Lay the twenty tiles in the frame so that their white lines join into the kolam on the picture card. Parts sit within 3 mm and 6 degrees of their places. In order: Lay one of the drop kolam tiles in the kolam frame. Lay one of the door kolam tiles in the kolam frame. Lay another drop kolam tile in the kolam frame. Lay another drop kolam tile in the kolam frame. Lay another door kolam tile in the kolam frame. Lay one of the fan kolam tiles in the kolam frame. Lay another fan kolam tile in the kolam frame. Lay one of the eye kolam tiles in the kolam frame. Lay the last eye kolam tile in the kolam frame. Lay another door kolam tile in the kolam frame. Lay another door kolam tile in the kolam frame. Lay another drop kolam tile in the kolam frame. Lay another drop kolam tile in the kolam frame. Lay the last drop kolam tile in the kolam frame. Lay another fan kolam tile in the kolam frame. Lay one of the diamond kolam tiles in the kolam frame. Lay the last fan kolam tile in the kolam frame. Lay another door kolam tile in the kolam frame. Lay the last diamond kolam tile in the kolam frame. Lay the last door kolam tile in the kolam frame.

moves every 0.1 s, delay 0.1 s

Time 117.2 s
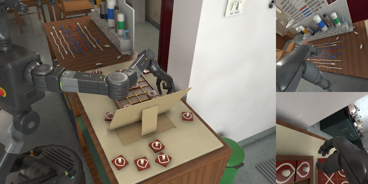C538 R541710515498595468599498489023t515528624i524566625m507566625r490540566l479540559e480660462 L366630618500600500448500414096t515512623i521394624m504394625r487393622l472396602e295633611

R544501457499507500500
R543504458499507500500
R540506461499507500500
R530507471500506500500
R519506481500504500500
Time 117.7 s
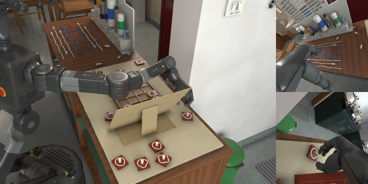C538 R562711495492594467597500477023t515528624i524566626m507566625r490540566l479539560e480660466 L366630618500600500448500414096t515512623i521394624m504394625r487393622l472396602e295633611

R508503491
R502500496499501499500
hold
hold
hold
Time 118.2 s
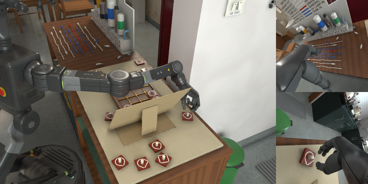C538 R567713489491594467596500473023t515528624i524566626m507566625r490540566l479539560e481661470 L366630618500600500448500414096t515512623i521394624m504394625r487393622l472396602e295633611

hold
R499499501
hold
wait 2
R500503500
R500509500t500502500i500499500m500498501
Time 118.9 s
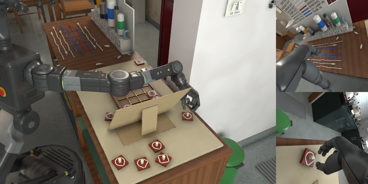C538 R568714490491594467596500473023t515528624i524566626m507566625r490540566l479539560e481661470 L366630618500600500448500414096t515512623i521394624m504394625r487393622l472396602e295633611

R501514501t500503499i500497499m500499500
R500515501t501508498i499494498m500497499r500500498l500500498
R500512500t500503500i500497500m500496500r500501500l501500500
R499508500t500502500i500499500m500498500r500500499
R499505499t500497501i500501501m500500501r500500501l500500501
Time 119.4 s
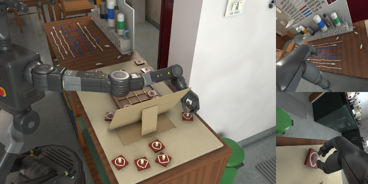C538 R568720490491594467596500473013t515534623i523561625m507563625r490540565l479539559e481664473 L366630618500600500448500414096t515512623i521394624m504394625r487393622l472396602e295633611

R499503500t500502500i500496500m500495500
R499502500m500495500
R498501500t500504500i500495500m500495500
Ri500495500m500495500
R498499499t500501500i500499500m500499500
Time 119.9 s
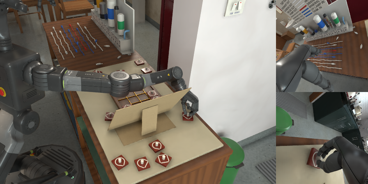C538 R568723490491594467596500473009t515534624i524558625m507558625r490540566l478539560e481665473 L366630618500600500448500414096t515512623i521394624m504394625r487393622l472396602e295633611

Rt501507497i499497498m499496497r500500498l501500499
Rt501514495i498495497m499494496r500500497l501500497
Rt502516494i498493497m499493496
Rr500500497l501500497
Rr500500497l501501497
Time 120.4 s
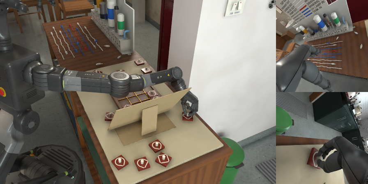C538 R568723490491594467596500473006t515536623i523557625m506556624r490540563l479539557e481665473 L366630618500600500448500414096t515512623i521394624m504394625r487393622l472396602e295633611

R499498499t501514496m500494498
Ri499492497r500500497l500500498
Rl500500498
Rr500501497l500500498
hold
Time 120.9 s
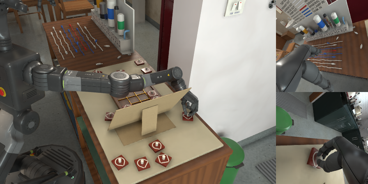C538 R568723490491594467596500473005t515536624i524557625m506556625r490540559l479539554e481665473 L366630618500600500448500414096t515512623i521394624m504394625r487393622l472396602e295633611

hold
R498494499500499500500r499501498l500501499
R498488499500498500500
R499477499500496501500e500488493
R498467502500495501500r500502499l500501499
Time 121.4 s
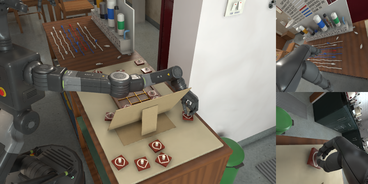C538 R568720490491594467597500474005t515537624i524557625m506556625r490542556l479541551e481664472 L366630618500600500448500414096t515512623i521394624m504394625r487393622l472396602e295633611

R492459508499494501500
R484457518499493501500
R474467531499493501500
R466479541499493501500
R461489548499493501500
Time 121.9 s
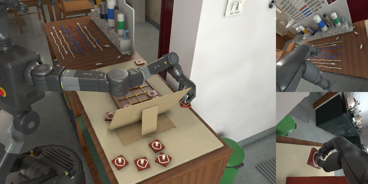C538 R562704498493593465599501485004t515537624i524557625m506556625r490543556l478542551e481658467 L366630618500600500448500414096t515512623i521394624m504394625r487393622l472396602e295633611

R460492549499493501500e501495508
R459494550499493502500
R459495551499493502500
R460497550498493502500
R460498550498493501500
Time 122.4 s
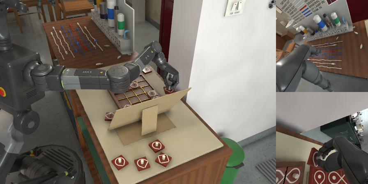C538 R543701521496593462600503497004t515537624i524557625m506556625r490543556l478542551e481656470 L366630618500600500448500414096t515512623i521394624m504394625r487393622l472396602e295633611

R459499550499493501500e500498527
R459499549499494501500e499497530
R459500550499494501500e498497535
R459502550499493501500e497500538
R460503550499493501500e494501538
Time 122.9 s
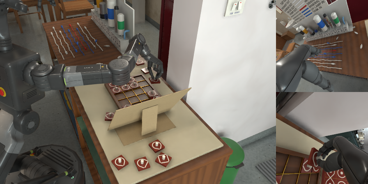C538 R524702545500591460600504508004t515537624i524557625m506556625r490543556l478542551e481656484 L366630618500600500448500414096t515512623i521394624m504394625r487393622l472396602e295633611

R460504549499493501500e492502540
R461506547499493501500e490502541
R464511543499493501500t500513495e489505538
R472517533499493501500e491507529
R482522521499494501500
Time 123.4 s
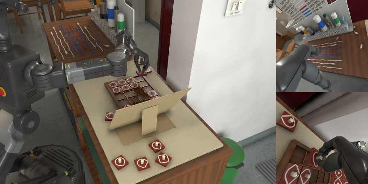C538 R506705568503591458598506519004t515537624i524557625m506556625r490543556l478542551e477657502 L365630618500600500448500414096t515512623i521394624m504394625r487393622l472396602e295633611

R491521509499495501500
R497514503
R499507499500498500500
hold
hold
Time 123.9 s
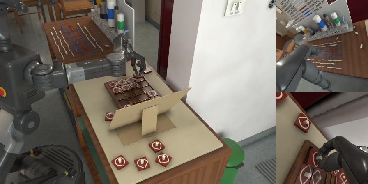C538 R503713571505590457596507526004t515537623i524557625m506557625r490543556l478542551e475660506 L366630618500600500448500414096t515512623i521394624m504394625r487393622l472396602e295633611

hold
hold
hold
R500498500
hold
R500499500
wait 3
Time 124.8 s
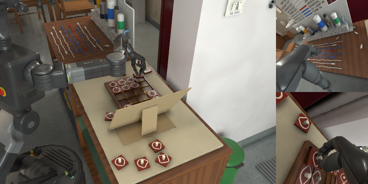C538 R503713572505590457596507526004t515537623i524557625m506557625r490543556l478542551e475660507 L365630618500600500448500414096t515512623i521394624m504394625r487393622l472396602e295633611

R499500498502497496500
R499502498504495493500
R499505498504495493500
R499506499
R499507499
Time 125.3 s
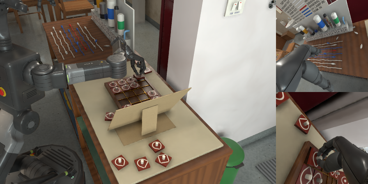C538 R503715571513591461595499531004t515537623i524557625m506557625r490543556l478542551e476661503 L365630618500600500448500414096t515512623i521394624m504394625r487393622l472396602e295633611

R500507500
R501505503
R501502506
R500501504503500499500
R499502500506500498500
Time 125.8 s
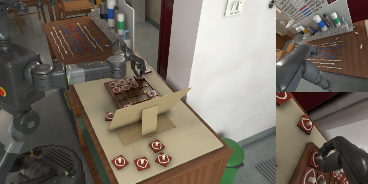C538 R504718573514591462595498530004t515537623i524556625m506556625r490543556l478542551e476663505 L365630618500600500448500414096t515512623i521394624m504394625r487393622l472396602e295633611

R498504497509500497500
R498505496509500497500
R498504497506500498500
hold
hold
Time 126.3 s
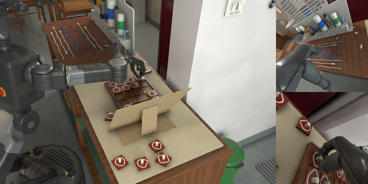C538 R504719572517594472595491530004t515537623i524556624m506556625r490543556l478542551e477664500 L365630618500600500448500414096t515512623i521394624m504394625r487393622l472396602e295633611

R499501499t500510496i498495498m500495497
R499500498t500503499i499498499m500498499
Rt500499500i500501500m500501500
Rt500499500m500501500
Rt500498500i500502500m500502500
Rt500498500i500502500m500502500
Rt500494500i500506500m500507500r500499501l500499501
Ri500508500m500508500r500499502
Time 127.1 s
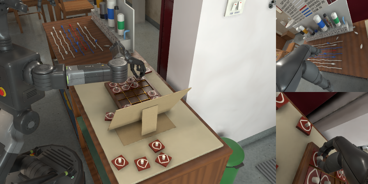C538 R504720572517594472595492530010t514534623i524558625m505559625r490543556l478542551e477664499 L366630618500600500448500414096t515512623i521394624m504394625r487393622l472396602e295633611

Rt501496501i500508501m501505500r500498506l500499504
R499494499501498500500i500503501r500499504l501499504
R500486500504494502500t501499501r500497504l501499506
R503479507506489504500r500499505
R509477519508486506500l500499504e503489491
